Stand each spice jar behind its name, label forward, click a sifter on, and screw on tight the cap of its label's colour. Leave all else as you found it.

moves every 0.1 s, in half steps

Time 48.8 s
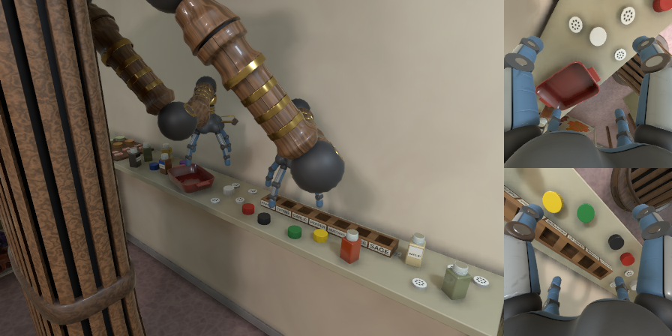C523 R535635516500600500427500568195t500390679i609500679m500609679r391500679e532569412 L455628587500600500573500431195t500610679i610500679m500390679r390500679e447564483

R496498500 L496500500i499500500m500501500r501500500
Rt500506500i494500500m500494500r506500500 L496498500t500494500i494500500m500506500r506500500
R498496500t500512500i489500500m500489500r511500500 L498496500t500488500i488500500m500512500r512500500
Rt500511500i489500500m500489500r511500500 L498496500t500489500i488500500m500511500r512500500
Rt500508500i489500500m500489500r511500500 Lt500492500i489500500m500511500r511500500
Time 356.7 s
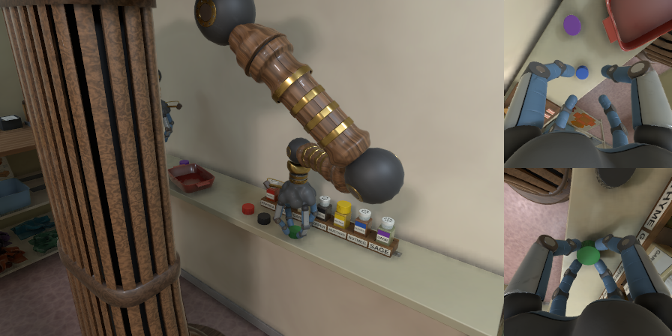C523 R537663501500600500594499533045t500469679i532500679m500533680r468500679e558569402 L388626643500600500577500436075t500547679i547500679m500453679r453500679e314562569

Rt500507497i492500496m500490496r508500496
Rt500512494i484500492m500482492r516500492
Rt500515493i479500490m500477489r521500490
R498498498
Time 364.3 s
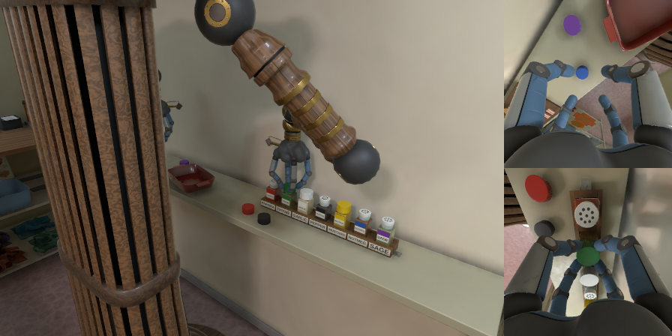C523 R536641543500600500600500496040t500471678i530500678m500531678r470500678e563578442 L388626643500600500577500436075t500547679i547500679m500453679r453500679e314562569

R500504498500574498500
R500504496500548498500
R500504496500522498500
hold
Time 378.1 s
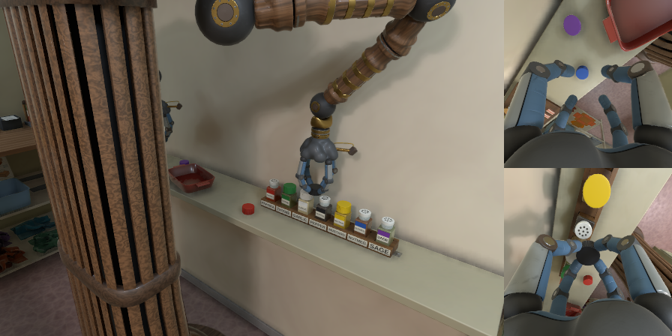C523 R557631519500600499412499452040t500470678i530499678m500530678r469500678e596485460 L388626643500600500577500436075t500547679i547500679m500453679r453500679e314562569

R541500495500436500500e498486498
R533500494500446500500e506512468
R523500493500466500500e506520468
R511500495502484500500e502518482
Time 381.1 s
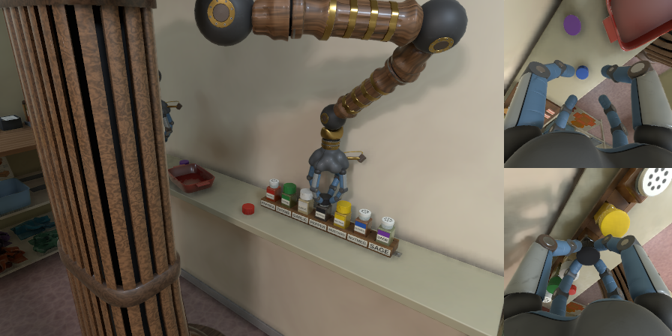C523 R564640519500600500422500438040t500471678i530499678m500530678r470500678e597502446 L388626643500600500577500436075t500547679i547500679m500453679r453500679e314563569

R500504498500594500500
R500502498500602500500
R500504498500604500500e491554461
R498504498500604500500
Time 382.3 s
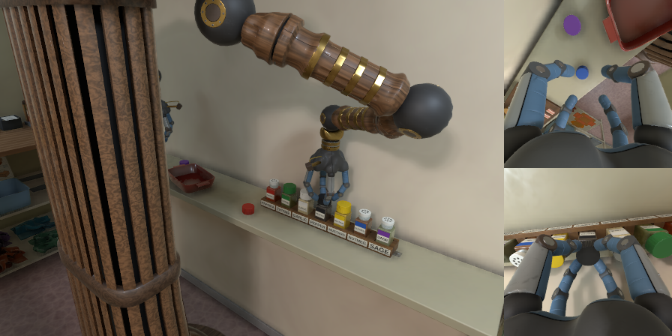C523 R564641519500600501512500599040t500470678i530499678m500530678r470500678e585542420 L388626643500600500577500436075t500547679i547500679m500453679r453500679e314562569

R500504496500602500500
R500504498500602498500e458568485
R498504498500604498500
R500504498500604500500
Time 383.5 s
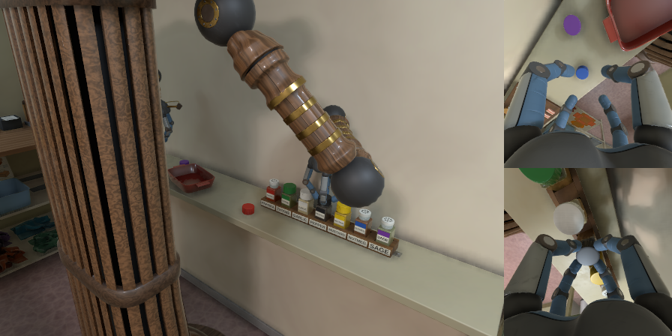C523 R564641519500600500595500469040t500470678i530499678m500530678r470499678e556579415 L388626643500600500577500436075t500547679i547500679m500453679r453500679e314563569

R500502496500500500500t500510496i486502494m500486494r513499495
R500498496500498500500t500503499i495501498m500495498r505500498
R500492498500486500500t500499500i501500500m500501500r499500500
R500486498500470500500i501500500m500501500r499500500
R500484498500440500500t500499500i501500500m500501500r499500500
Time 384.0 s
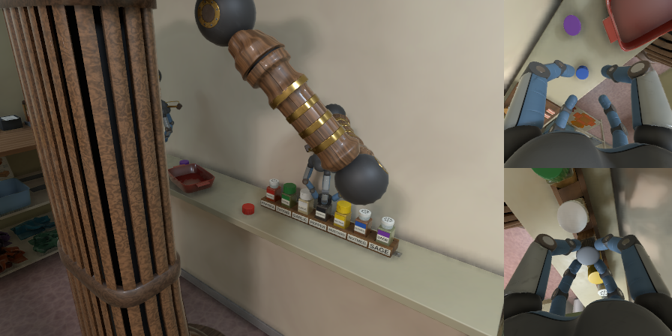C523 R564639519500600500598500480044t500468678i532499679m500532679r467499678e558576415 L388626643500600500577500436075t500547679i547500679m500453679r453500679e314563569

R500488496500412500500t500498499i502500499m500502499r498500499e563432496
R500494496502398500500t500497499i503500499m500502499r497500499e567422498
R500498496502394500500m500503500
R498500498500394502500t500498501i503500501m500503501r498500501
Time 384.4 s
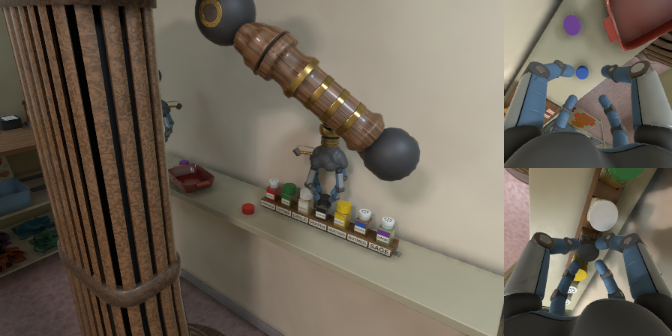C523 R565638519501600500585499552049t500465677i534499678m500534678r465499677e572561414 L388626643500600500577500436075t500547679i547500679m500453679r453500679e314562569

R500498498500394502500t500498501i502501501r498501501e554424517
R500498498500394502500i502501501m500502500
R500498498500394500500
R500498498502394500500m500501500e541428525
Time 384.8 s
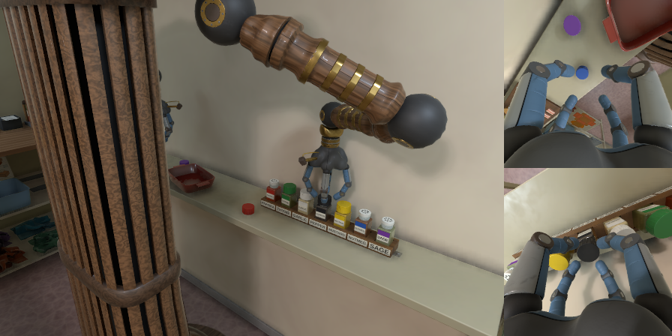C523 R565638519501600500519500598054t500464678i536500679m500537678r463500678e583544419 L388626643500600500577500436075t500547679i547500679m500453679r453500679e314562569

R500498496500394502500
R499498496500396502500
R500498498500400500500
R500498498500400500500e526438535
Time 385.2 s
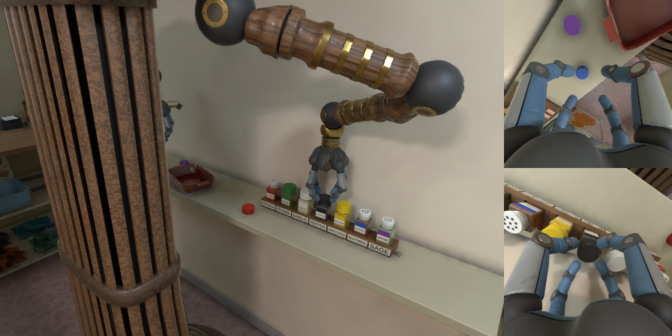C523 R565638519500600500442500582054t500463678i537500679m500537679r463500678e590529425 L388626643500600500577500436075t500547679i547500679m500453679r453500679e314562569

R498500498500398502500t500499500
R500500498500398500500
R500498498500400500500e517442540
R500498498500400500500
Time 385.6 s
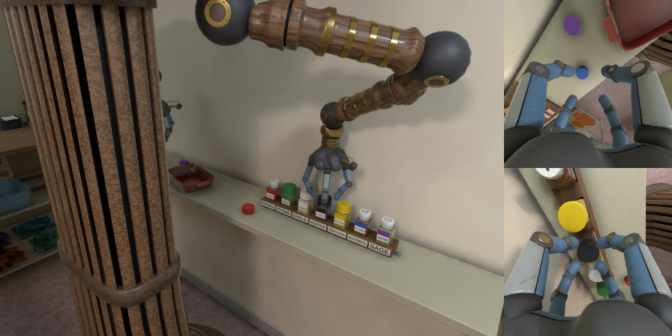C523 R565638519500600500401500516055t500463678i537500679m500537679r463500678e595516433 L388626643500600500577500436075t500547679i547500679m500453679r453500679e314562569

R500498498500400502500
R499498496500422502500
R500498496502450500500
R500498498502476500500e502484514
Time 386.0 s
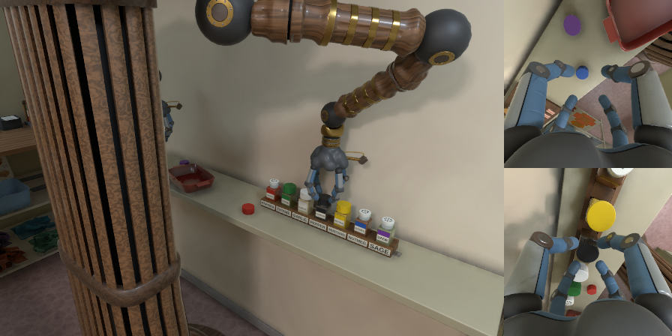C523 R565638519500600500409500458055t500463678i537500679m500537679r463500678e597507440 L388626643500600500577500436075t500547679i547500679m500453679r453500679e314562569

R498500498500492500500
R498500498
hold
R500498498500502500500i499500500
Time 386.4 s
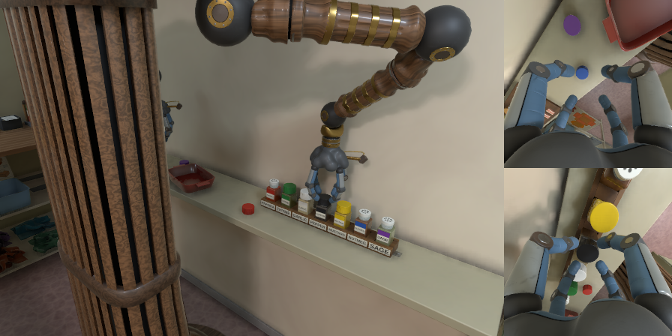C523 R565638519500600500411500454055t500463678i537500679m500537679r463500678e597506441 L388626643500600500577500436075t500547679i547500679m500453679r453500679e314563569

R500504498t500504500i495500500m500496500r504500500
R500512498
R498514498t500504500i495500500m500495500r504500500
R498508498t500504500i495500500m500495500r504500500
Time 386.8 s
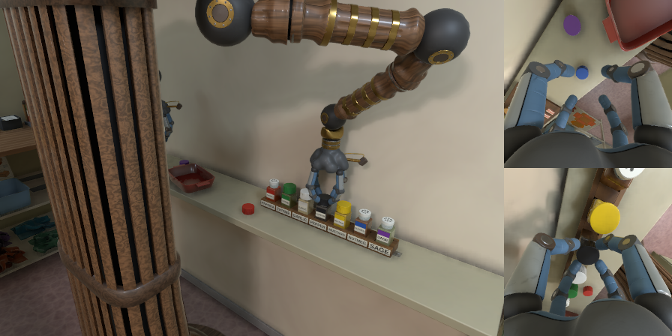C523 R565640519500600500411499455047t500466678i532500679m500533679r467500679e597507441 L388626643500600500577500436075t500547679i547500679m500453679r453500679e314563569

R499504496t500504500i495500500m500495500r504500500
Rt500504500i499500500m500501500r499500500
Rt500504498i493500497m500493497r507500497
Rt500510495i483500492m500483492r517500492
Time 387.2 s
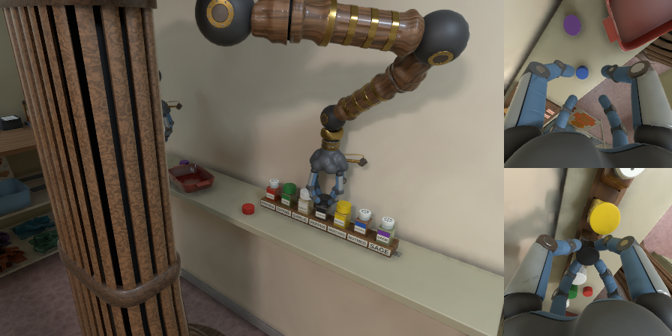C523 R565641518500600500411500455043t500469679i530500679m500532679r468500679e597508441 L388626643500600500577500436075t500547679i547500679m500453679r453500679e314563569

R500502498500516500500t500516491i474500486m500473486r526500487
R500502498500540500500r526500487
R500502498500566500500t500516492r525500487
R499502496500588500500
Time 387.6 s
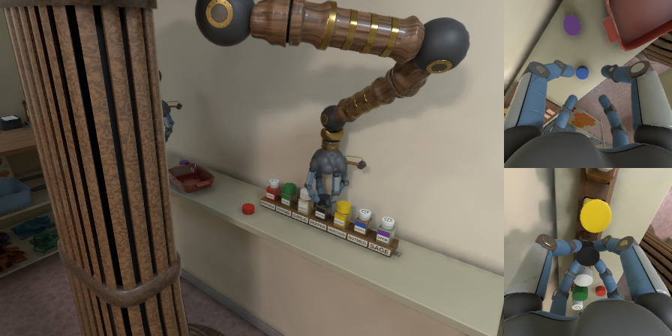C523 R565641519499600499401499483040t500470678i529500678m501530678r469500678e596513438 L388626643500600500577500436075t500547679i547500679m500453679r453500679e314563569

R499502496500598500500m499475487
R498502498500600500500
R500502498500600500500e480560465
R500502498500600500500
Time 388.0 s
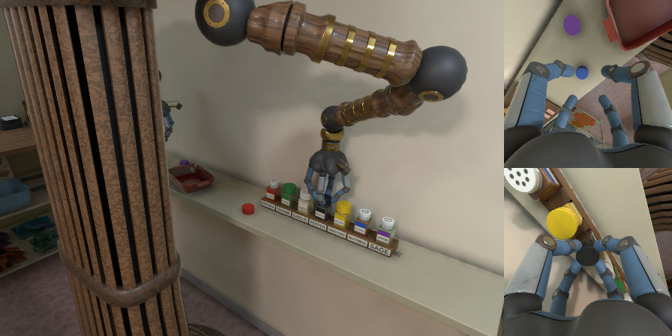C523 R564641518499600500417499556040t500470678i528500678m500530678r469500678e592526428 L388626643500600500577500436075t500547679i547500679m500453679r453500679e314563569

R500502498500600498500
R500502498500600498500e473562471
R500502498500600500500
R500500498500602500500
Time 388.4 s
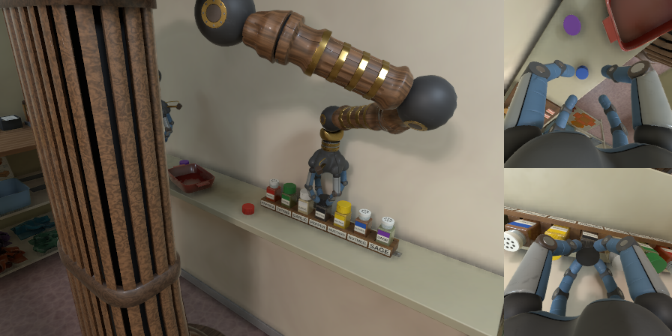C523 R564641519499600500480499598040t500470678i529500678m501530678r469500678e586540421 L388626643500600500577500436075t500547679i547500679m500453679r453500679e314563569

R500500498500602500500
R500502498500600500500e458566483
R500500498500600498500
R500502498498600498500
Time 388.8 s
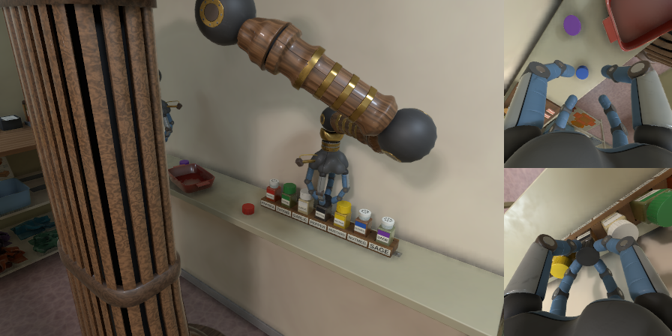C523 R564641519500600501555499583040t500470678i529500678m501530678r470501678e576555416 L388626643500600500577500436075t500547679i547500679m500453679r453500679e314562569

R500502496498600500500
R500504496500600500500i475501486m497475487e444568493
R500502496502600498500
R500500496500598498500
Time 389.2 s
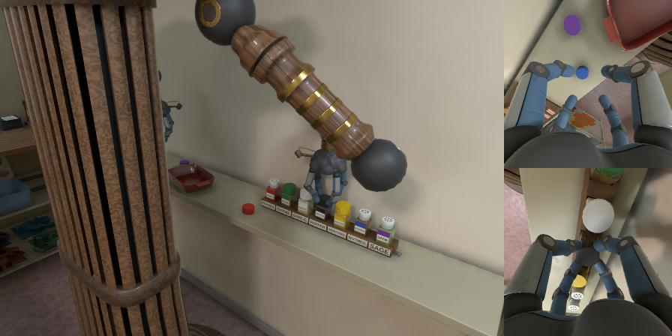C523 R564641519500600500598500521040t500470678i528500678m501530678r469501678e563571414 L388626643500600500577500436075t500547679i547500679m500453679r453500679e314562569

R500500496500586500500
R500500498500568500500e458542511
R500500498498540498500i475504486m494475487r524497487
R500500496498516498500i475508487m491476488r523494488
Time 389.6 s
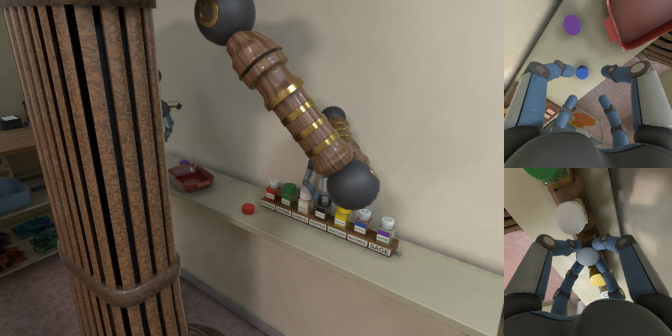C523 R564642519501600500596499471040t500470678i529495678m505530678r470505677e553581415 L388626643500600500577500436075t500547679i547500679m500453679r453500679e314563569

Ri475510487m489476488r523492488
R500500496
Rt500514493i477506488m494477489r521496490
R500498496t500506497i489504496m496490496r510496496
Rt500499500i500500501m499500500r500499500
R500496496i501500500m499501500r499500500
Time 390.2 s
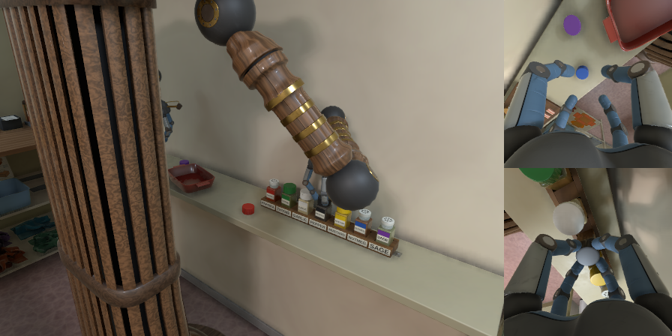C523 R564641519501600500595499470042t500469678i530494679m506530678r470505678e553581415 L388626643500600500577500436075t500547679i547500679m500453679r453500679e314563569

R500494496t500499500i501501500m499502500r499500500
R498488498t500499499i502501499m499502499r498500499
R494478499500498500500t500497499i503501499m500503499r497500499
R477470505500486500500t500490500i512503499m498510500r489497500
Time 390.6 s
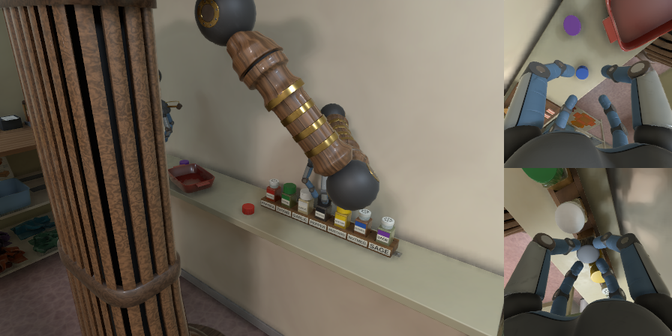C523 R564639519501600500595499469047t500467677i532495678m505533677r467505677e553581416 L388626643500600500577500436075t500547679i547500679m500453679r453500679e314563569

R454466512500470502500t500486501i516504500m496514501r486496501e534476514
R427476521500454502500i512504501e559454525
R408490527500442500500m497506501r494498501e556458539
R397498532500434500500e540476555
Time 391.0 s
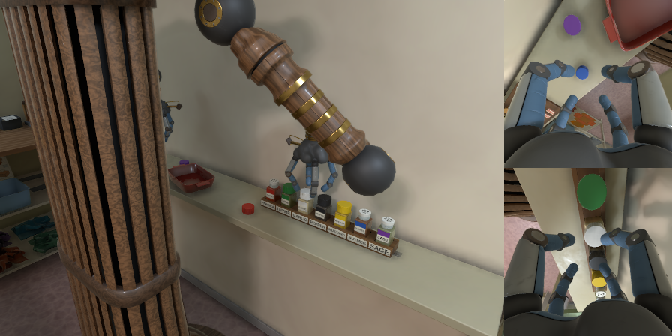C523 R549634524501600500600499502073t500453678i546499679m501546679r454501678e563573421 L388626643500600500577500436075t500547679i547500679m500453679r453500679e314562569

R387500534500426502500i501501500m499501500e532486570
R381498536500424502500e528488584
R381498536502424502500e522490595
R381510536502424502500e514492602
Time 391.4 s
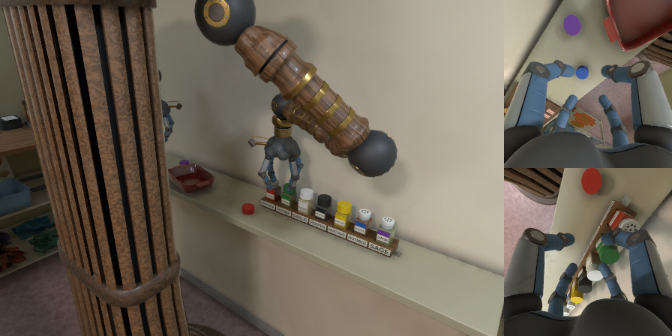C523 R523634532501600500582499557075t500453678i547500679m500547679r453501679e570570440 L388626643500600500577500436075t500547679i547500679m500453679r453500679e314563569

R385528534500424502500
R395550531500432502500
R416574524502448502500
R446576513502466502500
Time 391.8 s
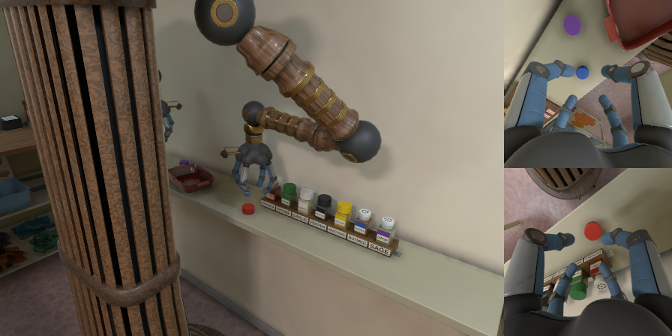C523 R500645540501600500543500590075t500453678i547500679m500547679r453501679e568571461 L388626643500600500577500436075t500547679i547500679m500453679r453500679e314562569

R475552505502484502500
R494526499
R502508496502500500500
hold
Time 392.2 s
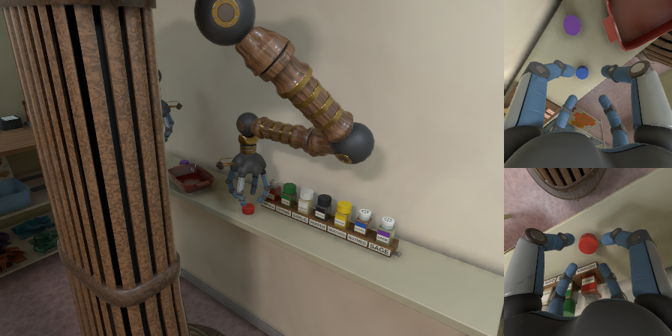C523 R497652541501600500536500593075t500453678i547500679m500547679r453501679e566573463 L388626643500600500577500436075t500547679i547500679m500453679r453500679e314562569

R500500498
hold
hold
hold
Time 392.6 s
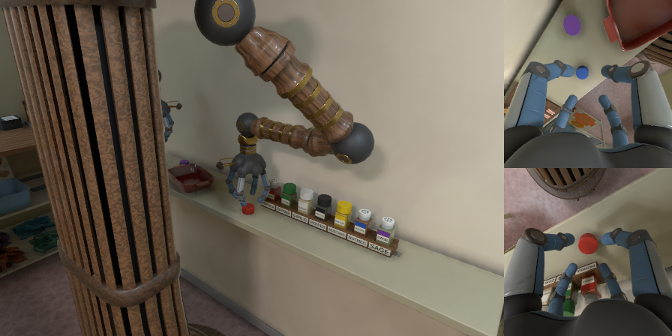C523 R497653541501600500536500593075t500453678i547500679m500547679r453501679e565573463 L388626643500600500577500436075t500547679i547500679m500453679r453500679e314563569

hold
hold
R500504498t500504500i495500500m500496500r505499500
R500512498
R502520498t500504500i495500500m500496500r505500500
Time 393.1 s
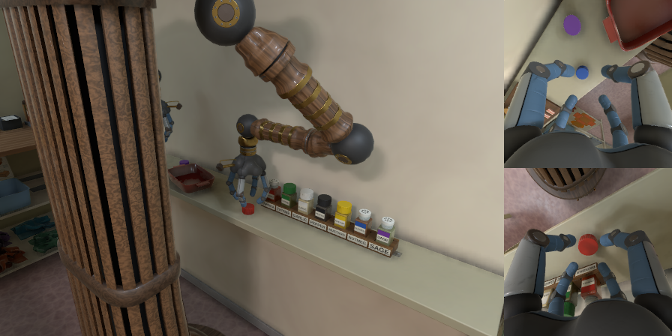C523 R497655541501600500536500593068t500456678i543500679m500544679r457500679e565574463 L388626643500600500577500436075t500547679i547500679m500453679r453500679e314563569

R502528498t500504500i495500500m500496500r505500500e498502502
R500530498t500504500i495500500m500496500r505500500
R500528498t500504500i495500500m500496500r505500500
R500522498t500504500i495500500m500496500r505500500
